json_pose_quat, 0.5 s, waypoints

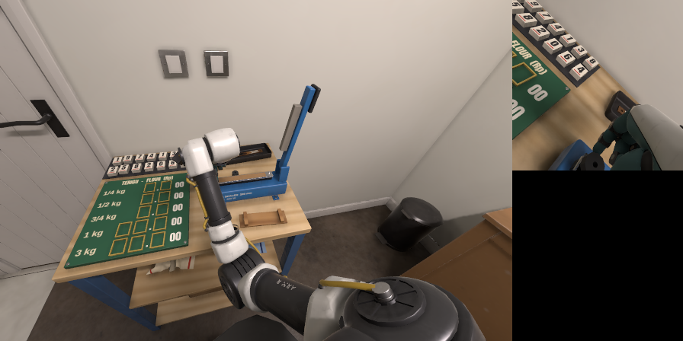R 564 -215 101, 0 0 -100, 98 -19 0, 18, tips 15 24 124, 15 70 125, 7 44 74, -10 40 66, -22 39 59. Base. Head -35 37. Camera 112 -51 555, 59 -45 -67, -56 -82 6
{"arm": {"position": [0.564, -0.215, 0.101], "rotation": [0.000, 0.771, 0.637, -0.001], "gripper": 0.018, "thumb": [0.015, 0.024, 0.124], "index": [0.015, 0.070, 0.125], "middle": [0.007, 0.044, 0.074], "ring": [-0.010, 0.040, 0.066], "little": [-0.022, 0.039, 0.059]}, "base": [0.000, 0.000, 0.000], "head": [-0.603, 0.646]}

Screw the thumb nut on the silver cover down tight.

{"arm": {"position": [0.565, -0.216, 0.100], "gripper": 0.000, "thumb": [0.019, 0.060, 0.111], "index": [0.021, 0.034, 0.110], "middle": [0.007, 0.044, 0.071], "ring": [-0.010, 0.040, 0.064], "little": [-0.021, 0.040, 0.056]}, "base": [0.000, 0.000, 0.001]}
